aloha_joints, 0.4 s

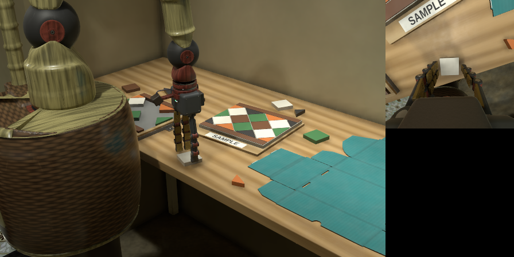R joints 16 5 54 117 -1 5 -8, 330 -84 34, 0 0 -100, -12 -99 0, 65. Torso joints 285. Base. Camera -281 -1201 709, 44 79 -43, 86 -51 -5
[0.275, 0.084, 0.935, 2.035, -0.026, 0.085, -0.133, 0.49, 0.285, 0.000, 0.000, 0.000]

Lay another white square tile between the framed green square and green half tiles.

[0.274, 0.100, 0.941, 2.021, -0.030, 0.083, -0.121, 0.35, 0.285, 0.000, 0.000, 0.000]
